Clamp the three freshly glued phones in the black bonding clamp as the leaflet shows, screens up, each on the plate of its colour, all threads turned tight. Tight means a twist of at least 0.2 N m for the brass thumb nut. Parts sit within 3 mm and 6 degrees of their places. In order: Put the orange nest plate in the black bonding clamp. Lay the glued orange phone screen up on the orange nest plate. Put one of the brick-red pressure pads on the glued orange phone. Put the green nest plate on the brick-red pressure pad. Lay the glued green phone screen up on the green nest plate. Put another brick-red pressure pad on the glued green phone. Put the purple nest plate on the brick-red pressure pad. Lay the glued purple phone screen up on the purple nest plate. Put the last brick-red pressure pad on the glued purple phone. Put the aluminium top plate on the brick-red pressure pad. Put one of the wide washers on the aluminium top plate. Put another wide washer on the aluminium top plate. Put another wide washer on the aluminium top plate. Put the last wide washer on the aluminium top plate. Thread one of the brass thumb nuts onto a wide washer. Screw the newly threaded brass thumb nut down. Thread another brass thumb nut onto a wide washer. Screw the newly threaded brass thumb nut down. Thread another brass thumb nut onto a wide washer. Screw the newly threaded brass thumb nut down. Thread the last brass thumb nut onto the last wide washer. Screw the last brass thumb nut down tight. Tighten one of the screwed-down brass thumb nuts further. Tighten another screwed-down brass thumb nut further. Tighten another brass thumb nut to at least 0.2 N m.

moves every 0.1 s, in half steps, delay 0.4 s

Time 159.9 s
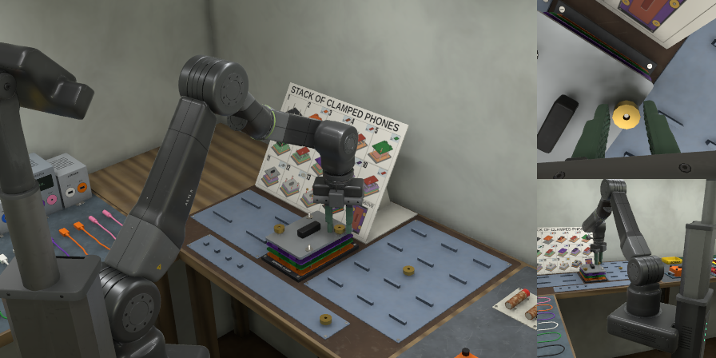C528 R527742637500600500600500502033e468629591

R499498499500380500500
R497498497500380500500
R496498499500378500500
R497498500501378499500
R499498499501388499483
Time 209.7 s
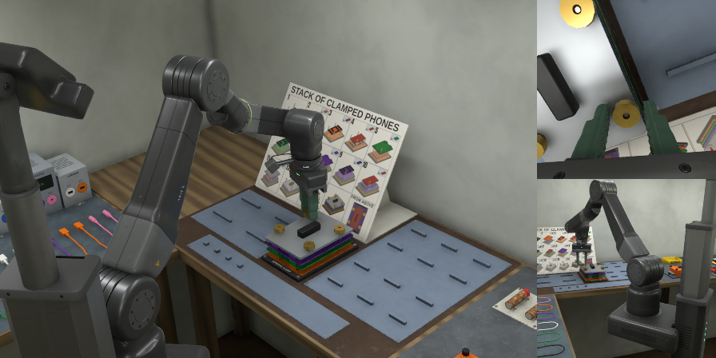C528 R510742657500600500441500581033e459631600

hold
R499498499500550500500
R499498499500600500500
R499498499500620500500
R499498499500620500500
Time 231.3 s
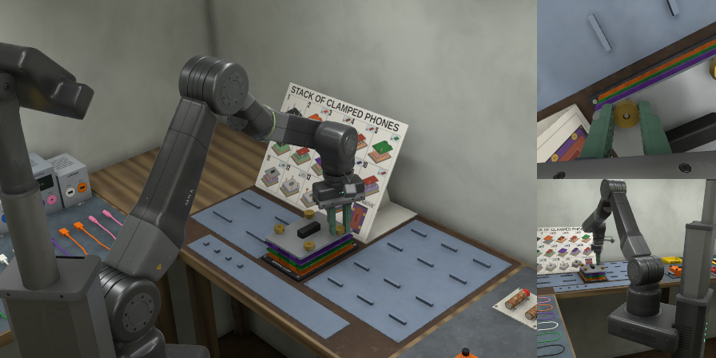C528 R527743637500600500402500479023e468629591

R499498499500504500500
hold
hold
hold
hold
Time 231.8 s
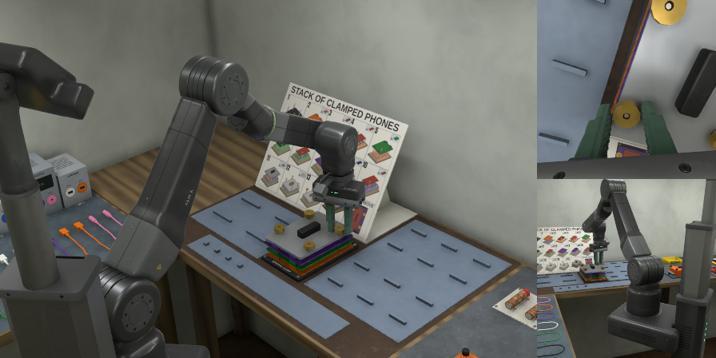C528 R527743637500600500410500543033e468630591

R497498497500450500500
R497498497501400499500
R499498499501382499500
R497498500500380500500
R497498500500380500500
R497498497500380500500
R497498497500378500500
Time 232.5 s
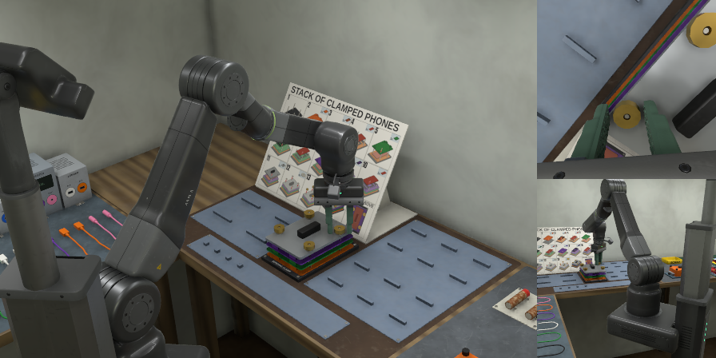C528 R527743637500600500401500487033e468629591

R499498499500378500500
R499498499500380500500
R499498499500380500500
R499498499501378499500
R499498499501378499500
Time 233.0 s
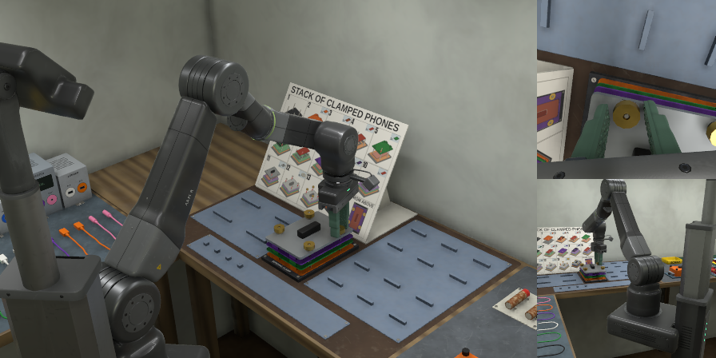C528 R527743637500600500468500405033e468630591

R497498497500380500500
R497498497499380499500
R499498499500378500500
R497498500500378500500
R499498499500380500500
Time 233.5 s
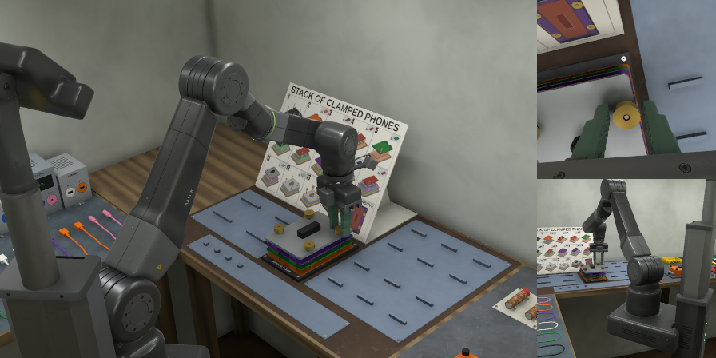C528 R527743637500600500563500423033e468629591

R497498497500380500500
R497498497500380500500
R497498500501378499500
R497498500501378499500
R499498499500380500500
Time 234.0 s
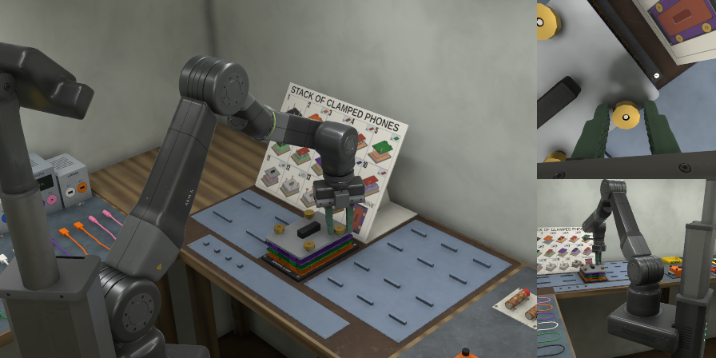C528 R527743637500600500594500534033e468630591

R499498499500380500500
R499498499500378500500
R497496497501378499500
R497498497501388499467
R499498499500430500500
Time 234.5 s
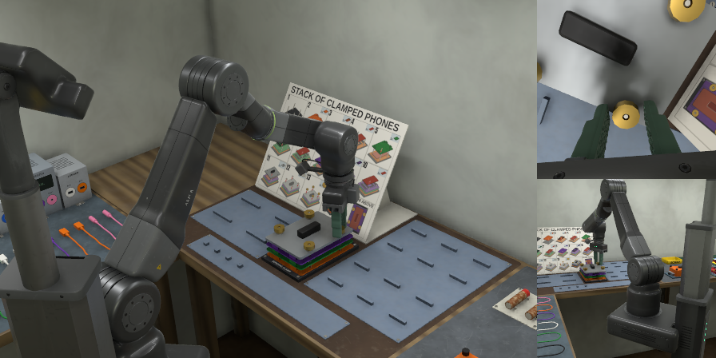C528 R527743637500600500521500598033e468630591

R499498499500474500500
hold
hold
hold
R499498499500546500500
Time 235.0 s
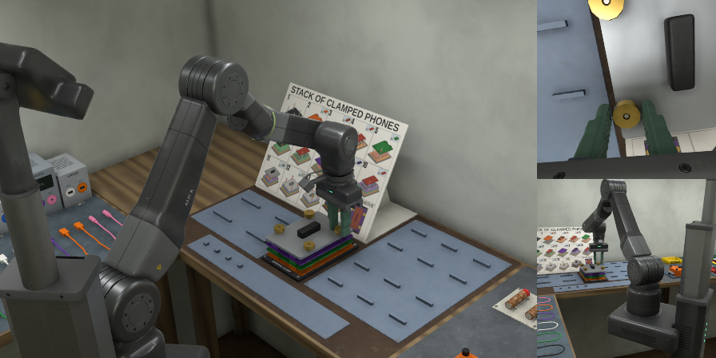C528 R527743637500600500439500579025e468629591

R499498499500590500500
R499498499500608500500
R497498500500610500500
R497498500500612500500
R497498500500610500500
R499498499500610500500
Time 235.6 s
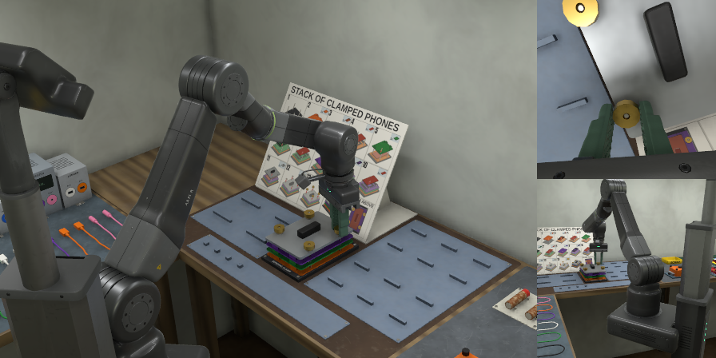C528 R527743637500600500476500597025e468629591

R499498499500610500500
R497498500500612500500
R497498500500612500500
R497498500500610500500
R497498500500606500500
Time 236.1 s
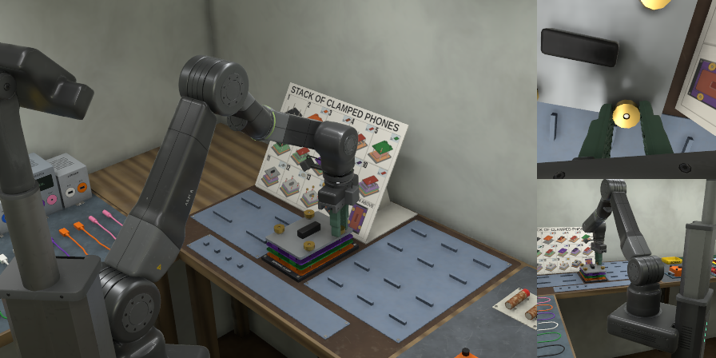C528 R527743637500600500562500578025e468629591

R499498499500586500500
R497498497500562500500
R497498497500552500500
R499498499500548500500
R499498499500530500500
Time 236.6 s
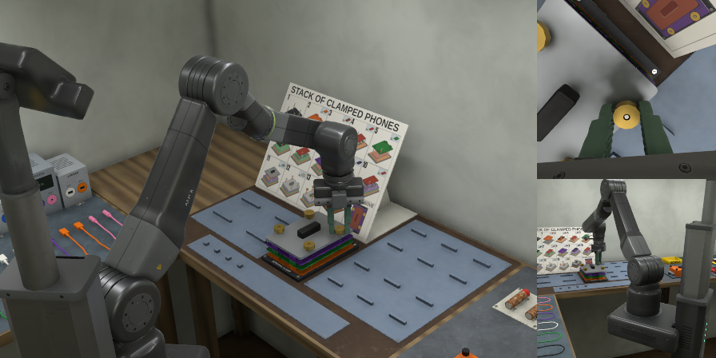C528 R527743637500600500599500489024e468630591

R499498499501512499500
hold
R497498497500502500500
hold
hold
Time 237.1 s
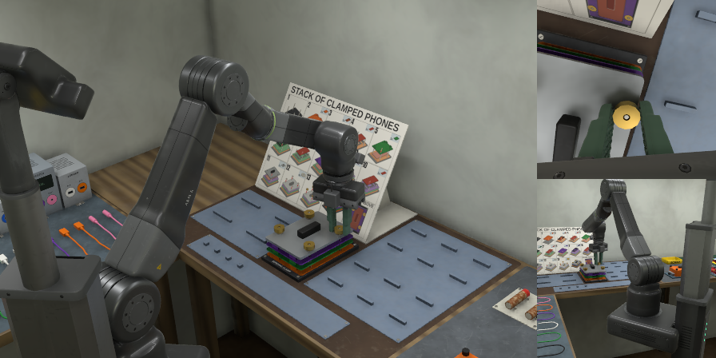C528 R527743637500600500585500448025e468630591

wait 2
R497498497500520500500
R497498497500540500500
R499498499500548500500
R500498500500544500500
R499498499500528500500
hold
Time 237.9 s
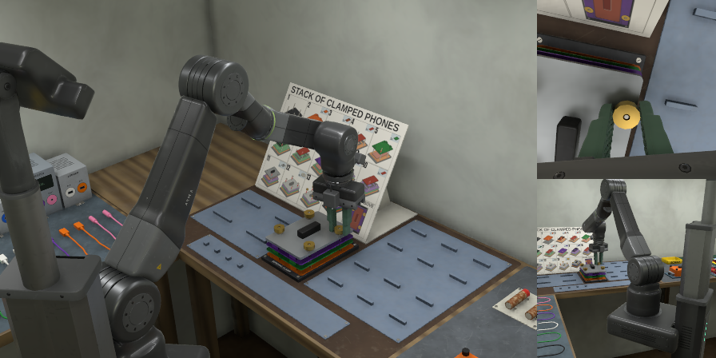C528 R527743637500600500582500443025e468629591

hold
R499498499500522500500
R499498499500542500500
R499498499500550500500
R497498497501548499500
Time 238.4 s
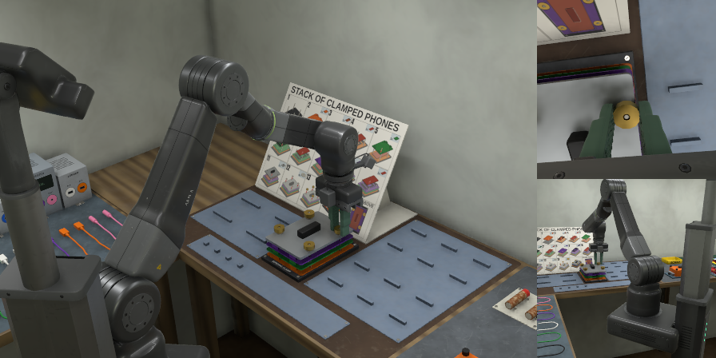C528 R527743637500600500562500422023e468629591

R496498499501532499500
hold
R499498499
hold
R499498499500502500514
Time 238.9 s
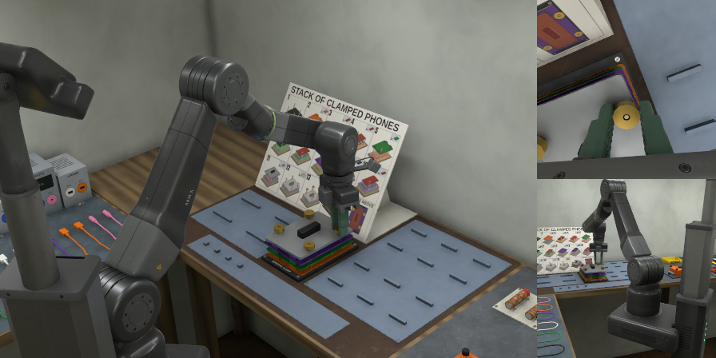C528 R527743637500600500533500406025e468629591

hold
hold
hold
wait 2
R499496499
R499488499
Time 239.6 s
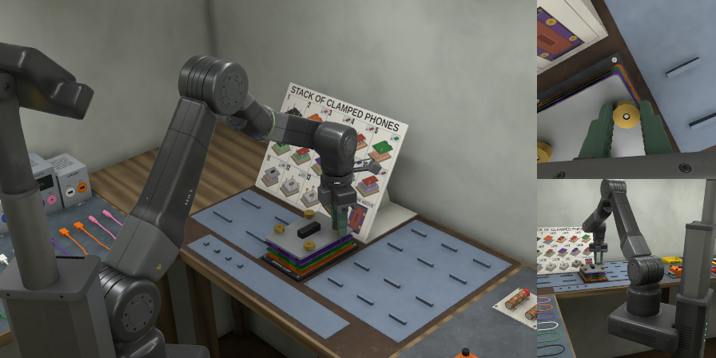C528 R527743637500600500531500405039e468629591

R496478499500492500500
R493468498500454500500
R489464500500412500500
R477472503500392500500
R463484502500388500500
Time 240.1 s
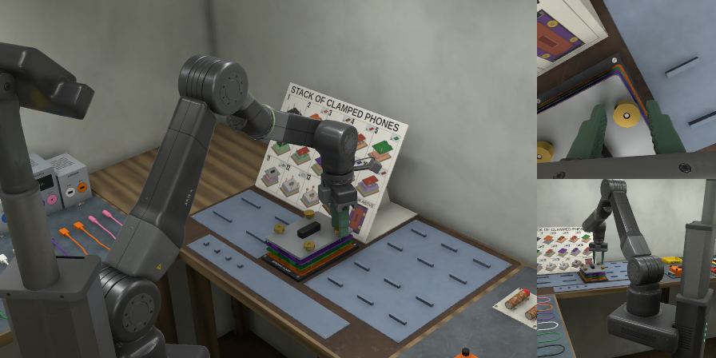C528 R527741637500600500531500405039e468629591

R448494504500388500500
R438496508500388500500
R429498508500390500500
R426498508500390500500
R425500506500388500500
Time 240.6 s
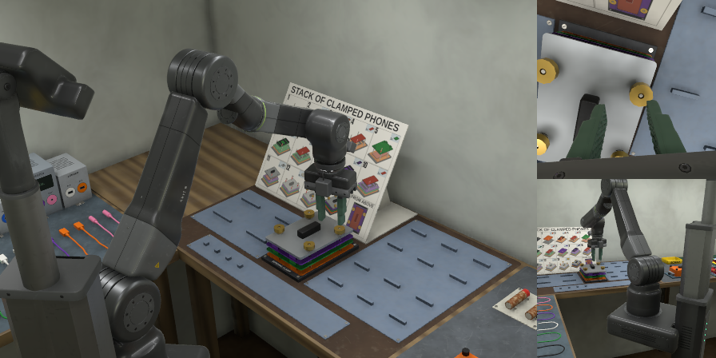C528 R522735638500600500592500460039e463625589

R428500506500388500500
R436500506500388500500
R446500505500388500500
R462508504500390500500
R475518500500390500500
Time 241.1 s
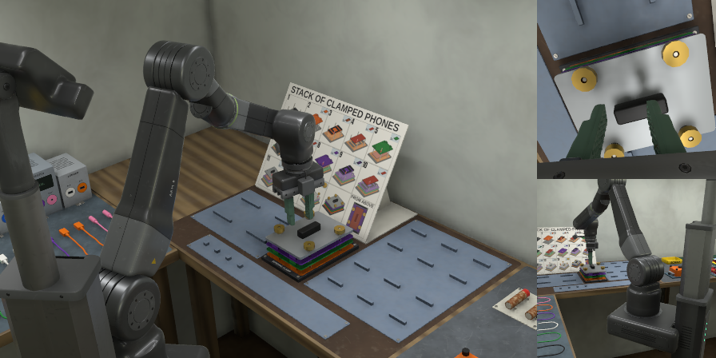C528 R501735640500600500575500567039e451619587

R487526498500388500500
R496526499501388501500
R499520499501388501500
R500512497500396500477
R499504499500434500500
